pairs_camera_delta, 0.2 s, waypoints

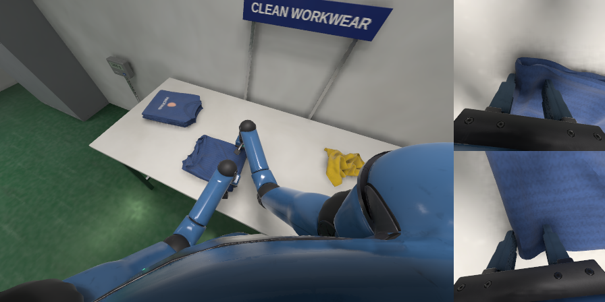R 98 11 925, 1 53 85, -93 -31 21, 44. L 18 164 820, 7 42 90, -93 -31 21, 44. Base. Head -15 56. Camera 1616, 0 -56 -83

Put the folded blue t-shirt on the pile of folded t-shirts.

R: position x=-1 y=-1 z=+1 rotation rx=-0.1 ry=+0.1 rz=-0.1 grip=-6 | L: position x=-1 y=+0 z=+2 rotation rx=-0.1 ry=+0.1 rz=-0.1 grip=-6 | base forward=+0 left=+0 turn_left=+0.0 | head pan=+0.1 tilt=+0.0
